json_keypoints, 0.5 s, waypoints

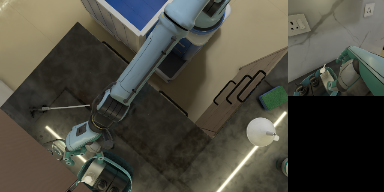R 307 -770 188, 49 -48 -72, -69 -73 2, 50, tips 18 10 148, 18 102 149, 8 52 88, -12 48 78, -26 46 71. Camera 344 -517 1161, -3 4 -100, 75 66 0
{"arm": {"points": [247.9, -712.2, 274.9, 330.9, -744.7, 187.4, 283.1, -795.4, 188.6], "thumb": [17.9, 9.5, 147.8], "index": [17.6, 102.2, 149.1], "middle": [7.5, 51.8, 88.0], "ring": [-11.6, 47.7, 78.3], "little": [-25.6, 46.4, 70.7]}}

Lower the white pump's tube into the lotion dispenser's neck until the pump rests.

{"arm": {"points": [236.0, -700.2, 299.8, 319.1, -732.7, 212.3, 271.3, -783.4, 213.4], "thumb": [18.0, 9.4, 147.8], "index": [17.7, 102.7, 149.0], "middle": [7.5, 51.9, 87.7], "little": [-25.4, 46.4, 70.8]}}
